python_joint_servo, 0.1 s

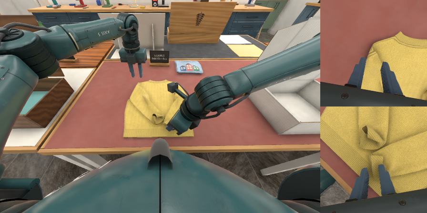R joints -61 147 60 138 -100 47 -129, 318 -42 34, 19 34 -92, 83 -56 -4, 20. L joints 99 16 -97 57 -80 91 -145, 591 118 78, 0 0 -100, -10 -100 0, 30. Torso joints 256. Base. Head 0 49. Camera 107 0 381, 66 0 -75, 0 -100 0
right.servo_j([-1.057, 2.563, 1.053, 2.405, -1.740, 0.813, -2.244])
right.gripper.move(0.020)
left.servo_j([1.729, 0.286, -1.691, 0.996, -1.400, 1.592, -2.537])
left.gripper.move(0.030)
torso.move(0.256)
base.move(0.000, 0.000, 0.000)
head.move(0.000, 0.851)

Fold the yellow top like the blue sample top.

right.servo_j([-1.076, 2.557, 1.057, 2.445, -1.811, 0.787, -2.176])
